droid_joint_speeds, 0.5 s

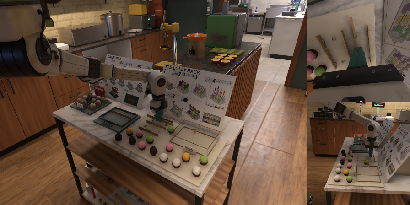R joints -52 66 97 60 -72 -72 64, 867 146 857, 0 0 -100, 97 24 0, 2. Torso joints 546. Base. Camera 279 -555 1450, 55 69 -47, 77 -64 -4

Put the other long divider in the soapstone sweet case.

[-0.55, 0.12, 0.12, 0.50, 0.01, -0.02, 0.02, 1.00, 0.002, 0.000, 0.000, 0.000]
